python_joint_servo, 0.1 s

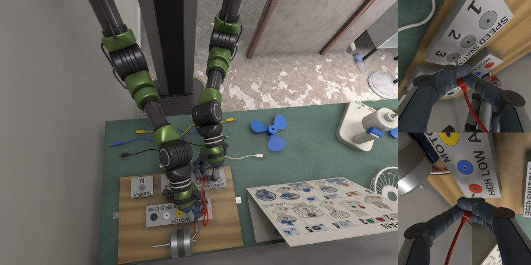R joints -21 26 68 150 32 65, 758 35 93, 47 38 -80, -87 35 -34, 0, tips 0 -9 144, 12 -1 144, -12 14 146. L joints -20 6 97 143 46 73, 649 60 91, 53 -27 -80, 77 55 33, 0, tips 0 7 142, 12 0 144, -12 -15 147. Torso joints 614. Base. Camera 718 -8 776, -33 10 -94, 13 99 6
right.servo_j([-0.365, 0.462, 1.192, 2.618, 0.558, 1.141])
right.gripper.move(0.000)
right.move_thumb(0.000, -0.009, 0.144)
right.move_index(0.012, -0.001, 0.144)
right.move_middle(-0.012, 0.014, 0.146)
left.servo_j([-0.341, 0.099, 1.701, 2.487, 0.805, 1.282])
left.gripper.move(0.000)
left.move_thumb(0.000, 0.007, 0.142)
left.move_index(0.012, 0.000, 0.144)
left.move_middle(-0.012, -0.015, 0.147)
torso.move(0.614)
base.move(0.000, 0.000, 0.000)

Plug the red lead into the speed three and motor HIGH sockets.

right.servo_j([-0.360, 0.451, 1.192, 2.616, 0.546, 1.144])
right.move_thumb(0.000, -0.003, 0.142)
right.move_index(0.012, -0.003, 0.143)
right.move_middle(-0.012, 0.002, 0.141)
left.servo_j([-0.348, 0.102, 1.675, 2.468, 0.791, 1.309])
left.move_thumb(0.000, 0.001, 0.140)
left.move_index(0.012, 0.002, 0.143)
left.move_middle(-0.012, -0.005, 0.144)
